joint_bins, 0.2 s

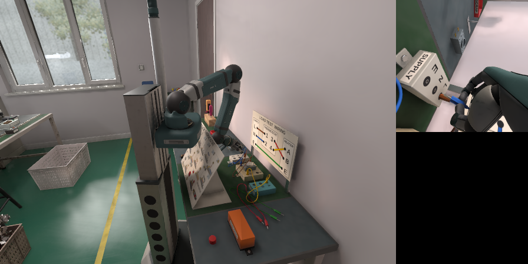R joints -37 67 135 -82 -66, 410 234 882, 79 -9 -61, 11 99 -1, 1, tips 18 34 106, 20 54 108, 6 45 63. Torso joints 782. Base. Camera 234 -839 1491, -10 91 -40, 100 9 -4

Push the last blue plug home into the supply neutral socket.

128 142 122 110 134 1 128 128 128 128 128 128 128 128 128 128 128 128 128
